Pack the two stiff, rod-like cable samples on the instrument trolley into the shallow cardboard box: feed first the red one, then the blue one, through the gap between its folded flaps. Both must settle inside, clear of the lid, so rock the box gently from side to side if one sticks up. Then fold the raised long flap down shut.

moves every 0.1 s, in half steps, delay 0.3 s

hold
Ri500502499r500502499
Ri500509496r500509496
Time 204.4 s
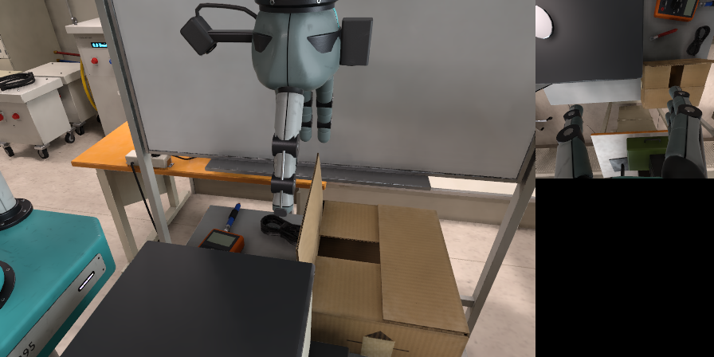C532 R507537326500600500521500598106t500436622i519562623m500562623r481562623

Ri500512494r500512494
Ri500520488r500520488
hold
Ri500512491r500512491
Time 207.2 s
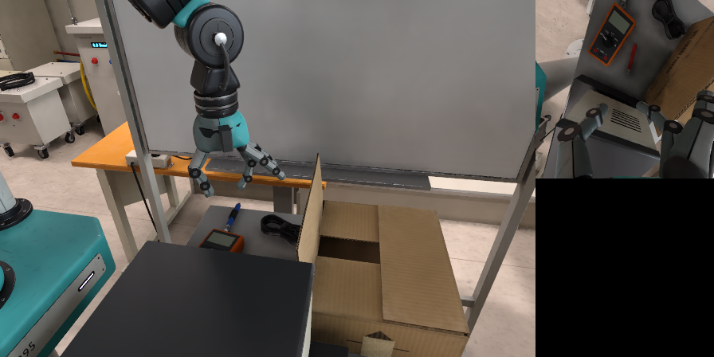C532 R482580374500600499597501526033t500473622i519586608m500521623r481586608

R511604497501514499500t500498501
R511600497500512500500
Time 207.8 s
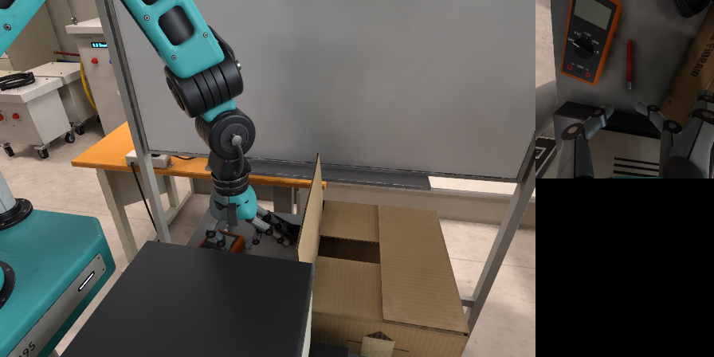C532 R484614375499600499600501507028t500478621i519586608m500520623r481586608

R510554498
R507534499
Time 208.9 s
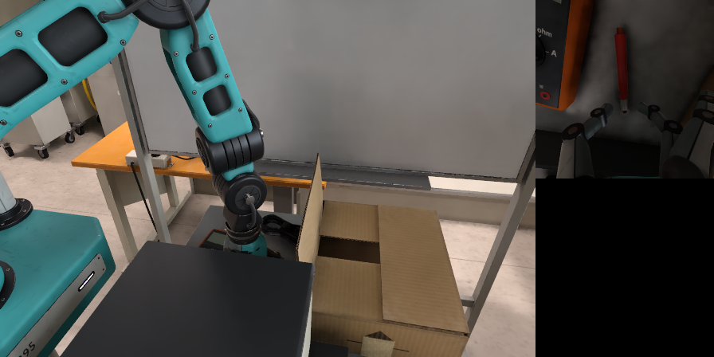C532 R487633373500600500600500505029t500477621i519586608m500521623r481586608

R500506492
R500508492
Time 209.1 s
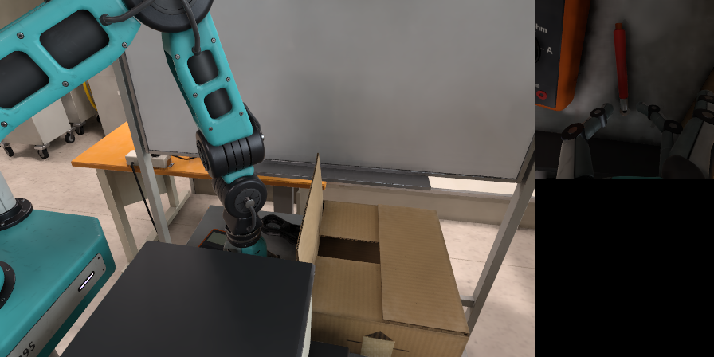C532 R487634372500600500600500504029t500477621i519586608m500521623r481586608

R500508492
R500508492
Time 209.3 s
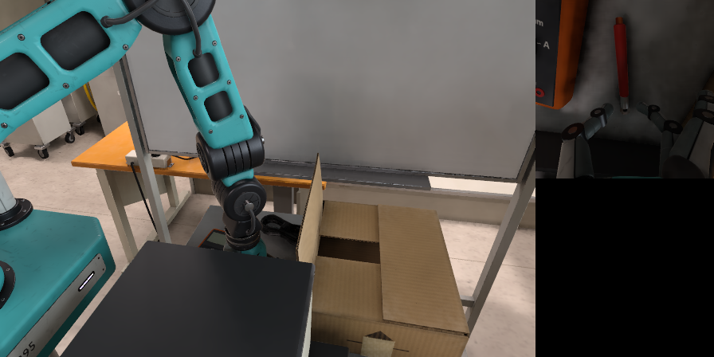C532 R487635371500600500600500504029t500477621i519586608m500521623r481586608

R500508492
R500508492
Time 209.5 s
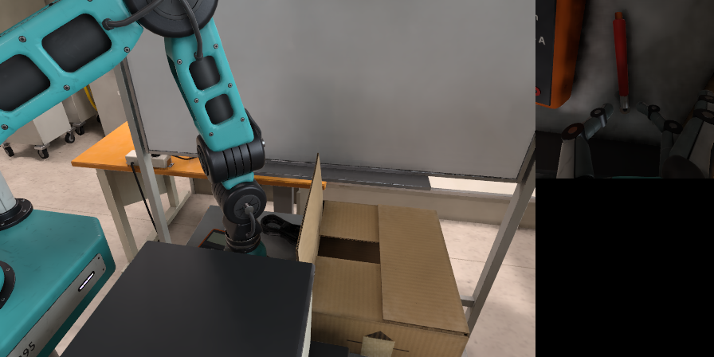C532 R487636371500600500600500504029t500477621i519586608m500521623r481586608

R500510497
R500510500
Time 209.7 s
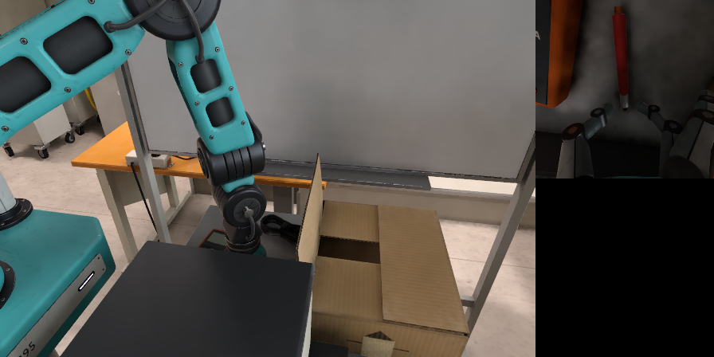C532 R487636370500600500600500504029t500477621i519586608m500521623r481586608

R500510500
R500510500
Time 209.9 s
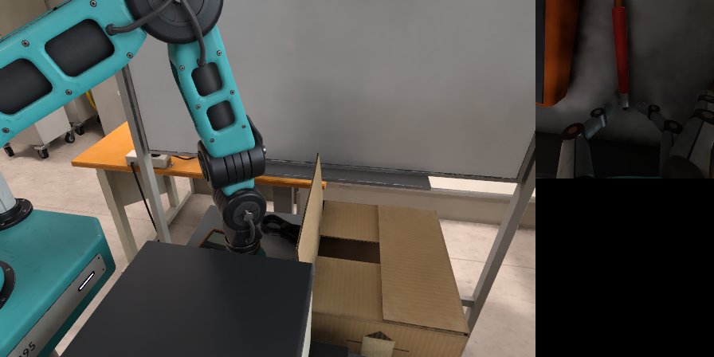C532 R487637369500600500600500504029t500477621i519586608m500521623r481586608

R500512500
R500512500
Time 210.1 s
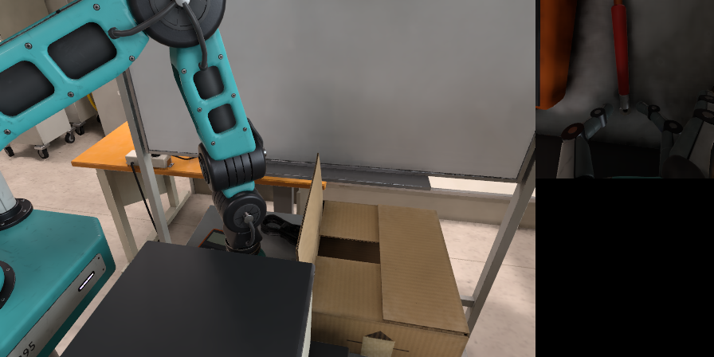C532 R487638369500600500600500504029t500477621i519586608m500521623r481586608

R500512500
R500500500
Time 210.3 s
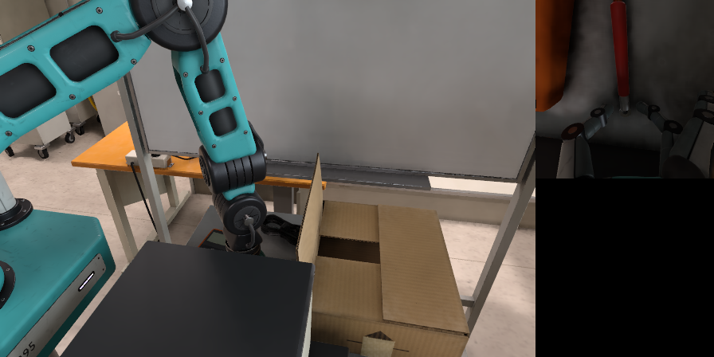C532 R487640369500600500600500504029t500477621i519586608m500521623r481586608

Rt500500501
hold
hold
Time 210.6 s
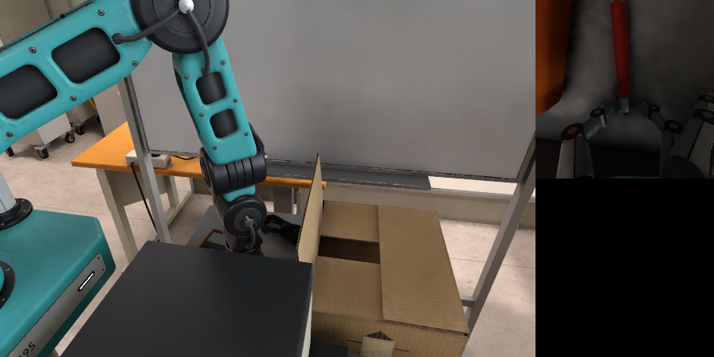C532 R487640369500600500600500504029t500477621i519586608m500521622r481586608

hold
hold
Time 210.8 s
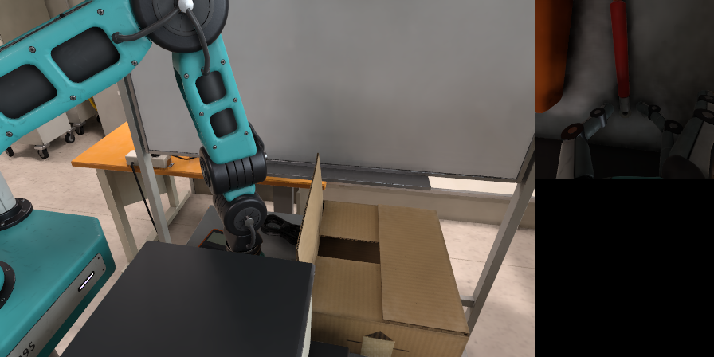C532 R486640369500600500600500504029t500477622i519586608m500521623r481586608

hold
R500500500
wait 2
Rt500504500m500497500
Rt500505500m500496500
Rt500505500m500496500
Rt500505500m500496500
Rt500505500m500496500
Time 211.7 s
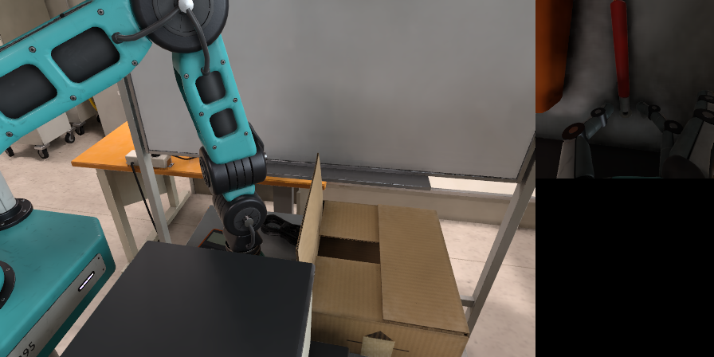C532 R486640369500600500600500504027t500478622i519586608m500520623r481586608

Rt500505500m500496500
Rt500505500m500496500
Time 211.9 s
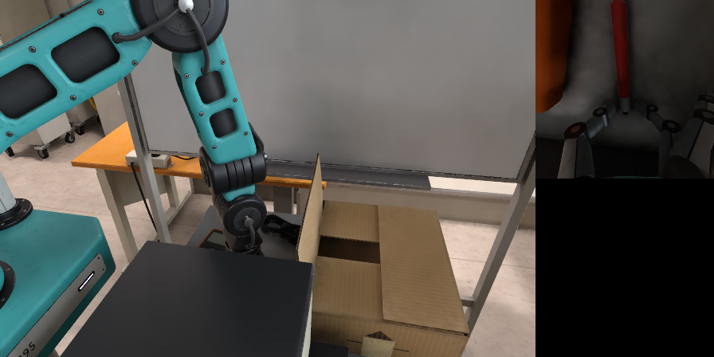C532 R486640369500600500600500504022t500481622i519586608m500518623r481586608

Rt500505500m500496500
Rt500505500m500496500
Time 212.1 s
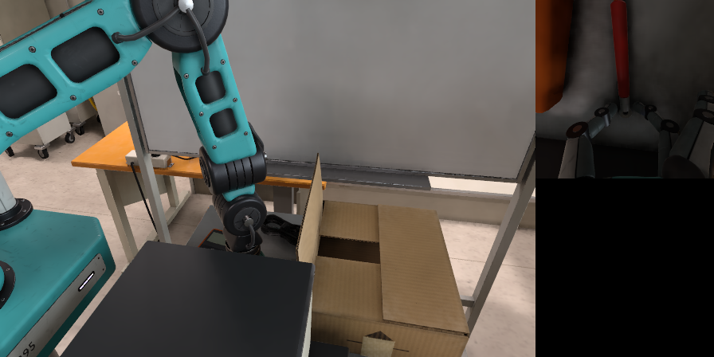C532 R486640369500600500600500504017t500484622i519586608m500516623r481586608

Rt500501500m500499500
Rt500502499i500498502m500497499r500498502
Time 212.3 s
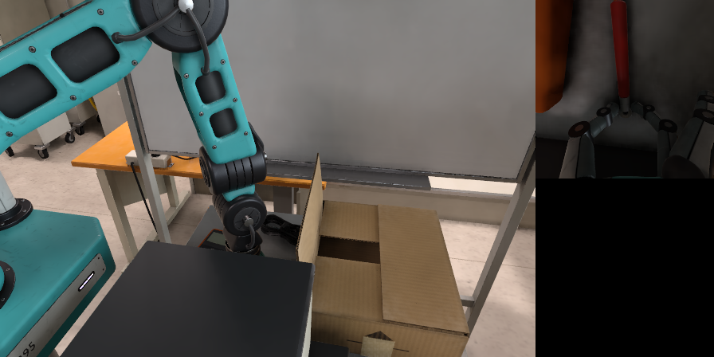C532 R486640369500600500600500504013t500486622i519586608m500514623r481586608

hold
R500494500i500497503r500497503
R500478500i500497503r500497503
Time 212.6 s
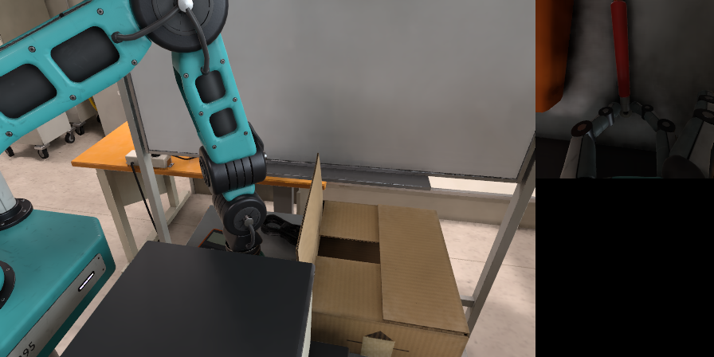C532 R486639369500600500600500504011t500487622i519586609m500513623r481586609

R500462503
R500450508503500500500
R499444516507500501500t500501499i500500499r500500499
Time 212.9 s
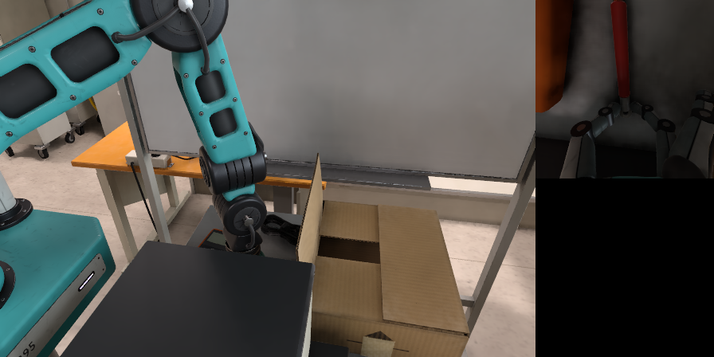C532 R486638369500600500600500504011t500487622i519584610m500513623r481584610

R499444521511500500500
R499448530514500500500
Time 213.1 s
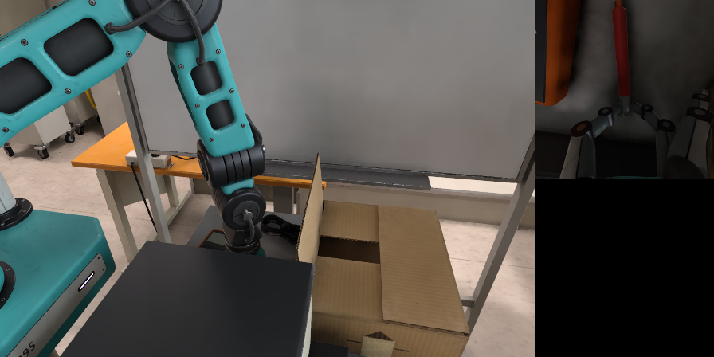C532 R487634370500600500600500504011t500487622i519583612m500513623r481583612

R499452535517500503500
R498462537517500503500
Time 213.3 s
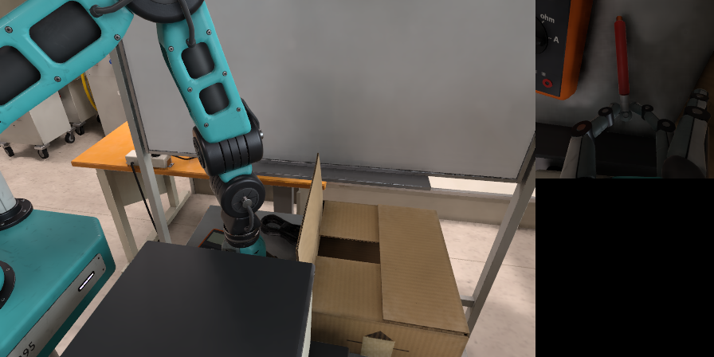C532 R486628372500600504600500504011t500487622i519582612m500513623r481582612

R500472534516500501500
R499484524511500500500
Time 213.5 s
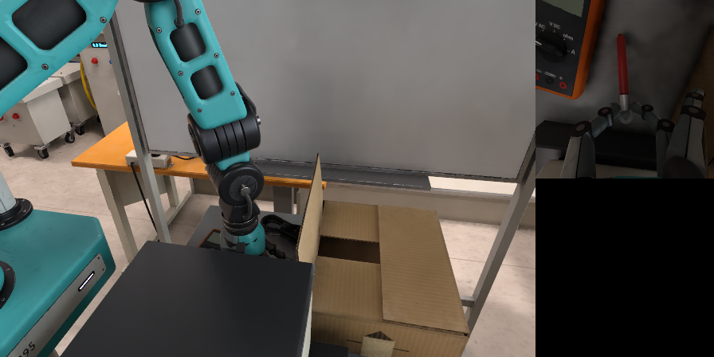C532 R486623375500600509600500504012t500487622i519580614m500513623r481580614

R500492511
hold
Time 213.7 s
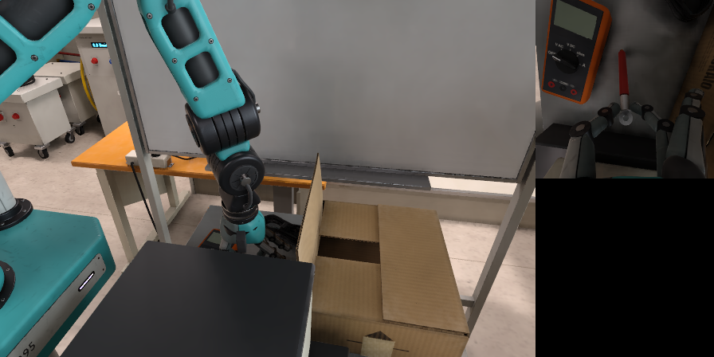C532 R486619379499599515600500504012t500486622i519580614m500513623r481580614

R500500500501500501500
hold
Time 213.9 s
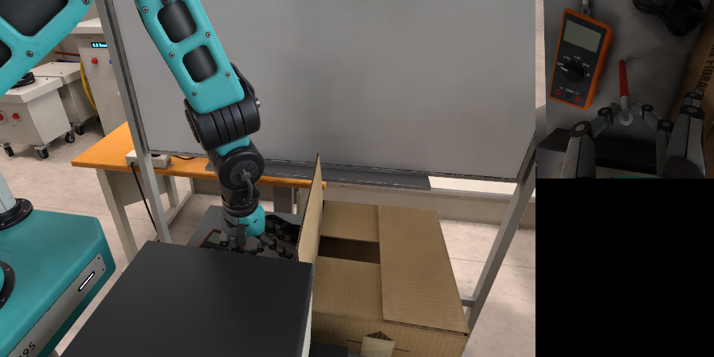C532 R486617381499598518600500504012t500487622i519580614m500513623r481580614

hold
R500498500t500506498m500490496
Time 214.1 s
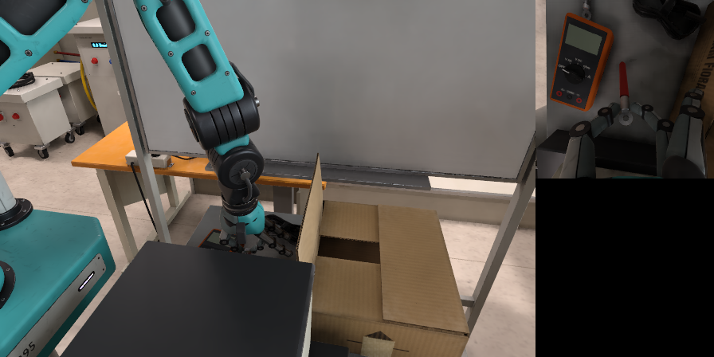C532 R486617381499598519600500504012t500486622i519580614m500513623r481580614

R500496500t500514495i500502498m500480490r500502498
R501492499t500521490i500499500m500471482r500499500
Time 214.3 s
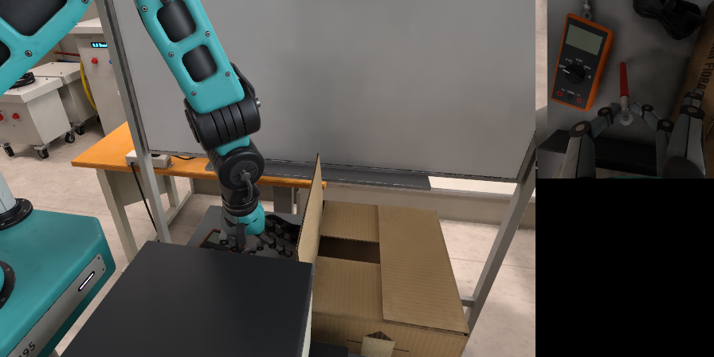C532 R486617381499598519600500504012t500486622i519580614m500513623r481580614

R500484497t500521489i500498501m500471482r500498501
R497464497501504499500i500498501m500470481r500498501
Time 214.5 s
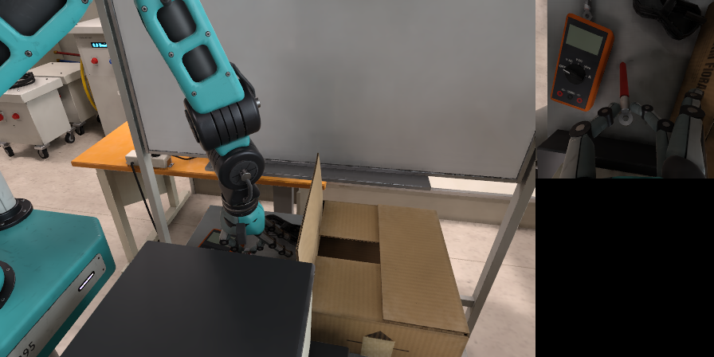C532 R486617381499598519600500504010t500487621i519580614m500512623r481580614

R496442499503508500500i500499500m500470482r500499500
R491418497506514500500
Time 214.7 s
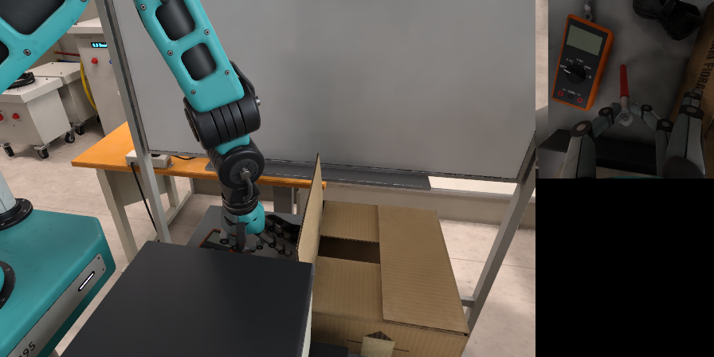C532 R486616381499598519600500504008t500488621i519577616m500511622r481577616

R487404496506522500500i500502499r500502499
R484398493508528500500
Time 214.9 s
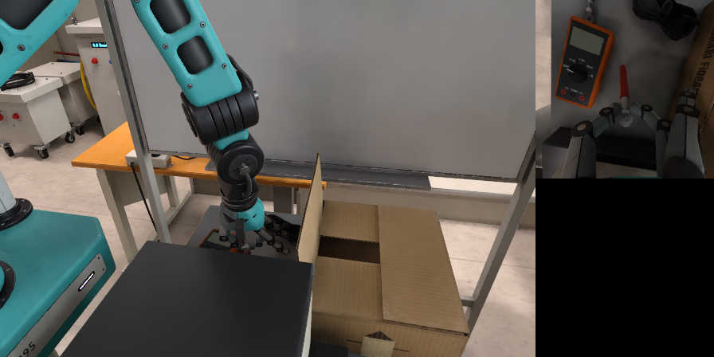C532 R486612381500598520600500502008t500489621i519574618m500511622r481574618

R482402493508532500500
R484414493508536500500
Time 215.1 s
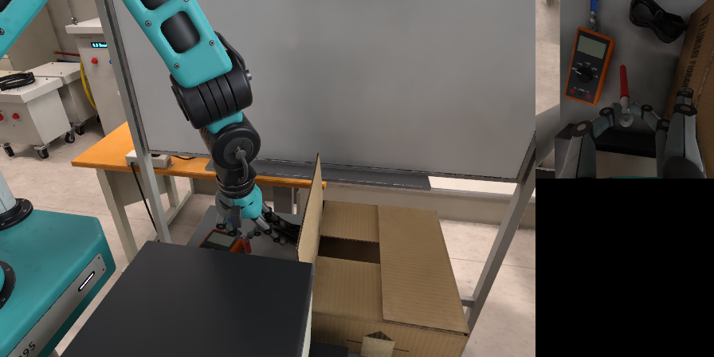C532 R485602381501598522600500496008t500489621i519572619m500511622r481572620

R487428496507536499500
R491440497507536499500
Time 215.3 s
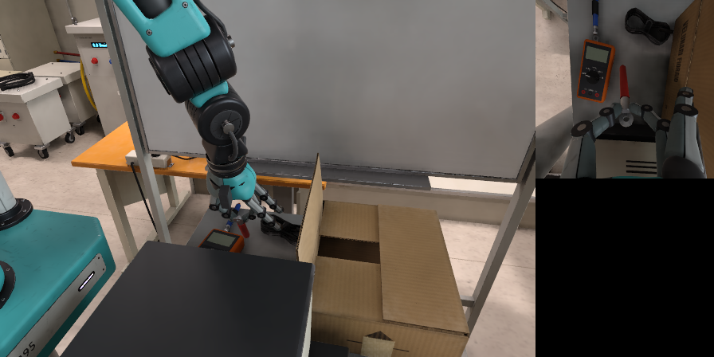C532 R483591380504597525599500486008t500489621i519573618m500511622r481573618

R493446499507536499500
R496450499506536497500
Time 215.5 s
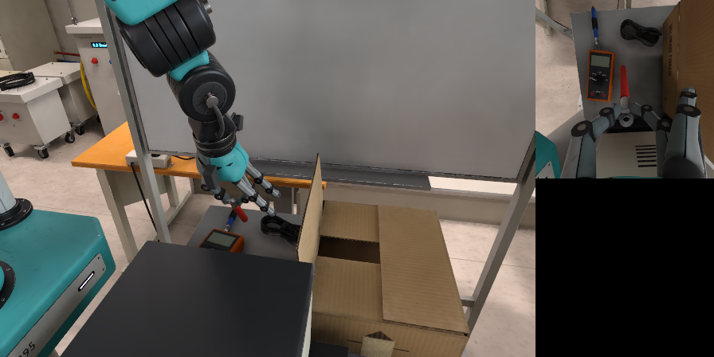C532 R482583379507596526596500472008t500489621i519575618m500511622r481574618

R497456500506536497500
R497460503506536497500
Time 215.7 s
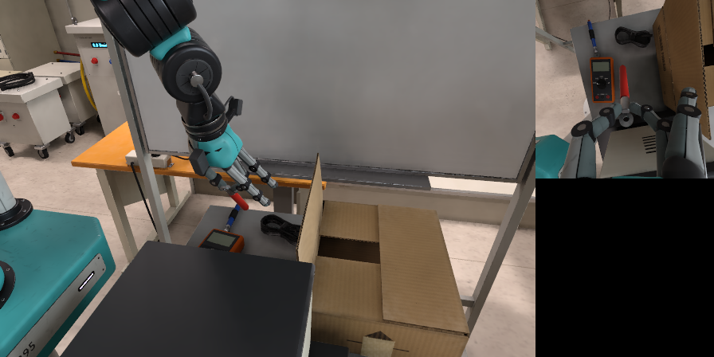C532 R481577379512595527592500460008t500489621i519575618m500511622r481575618

R500464503504536496500
R503466503504536496500
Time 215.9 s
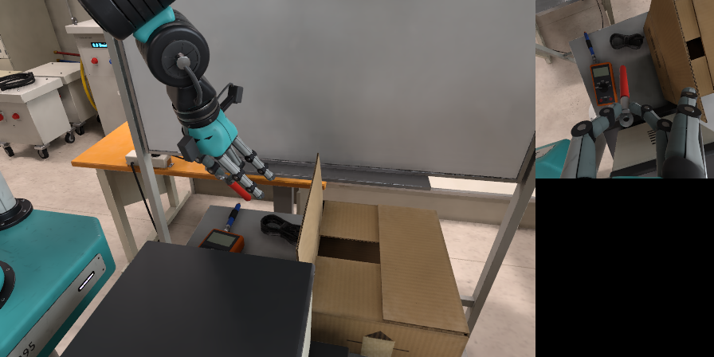C532 R481571379516595527586500448008t500489621i519575618m500511622r481575618

R506468503504536496500
R510472504503536494500
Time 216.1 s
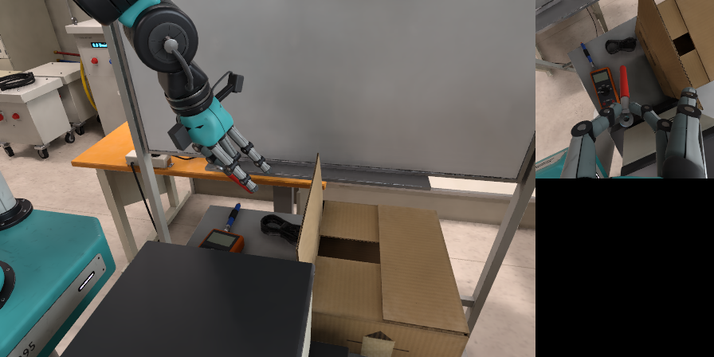C532 R480567379521594527578500437008t500489621i519575618m500511622r481575618

R514476505503538494500
R518480504503538494500
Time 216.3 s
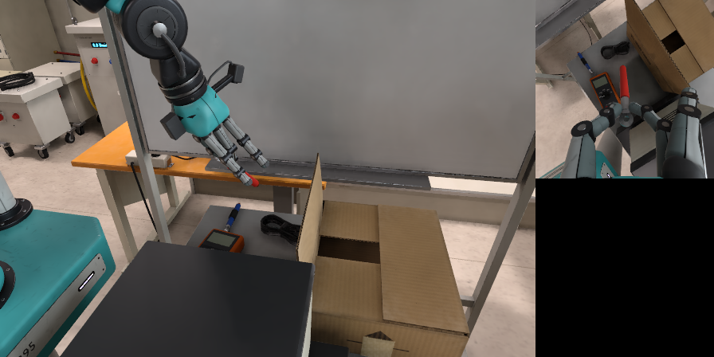C532 R481564379526593525569500427008t500489621i519575618m500511622r481575618

R523484503503536494500
R530488504501536496500
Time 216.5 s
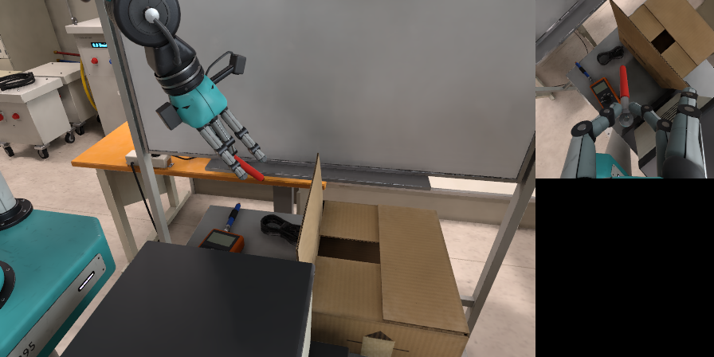C532 R482561380531592522559500419008t500489621i519575618m500511622r481575618

R534492505501536496500
R541498507501536496500
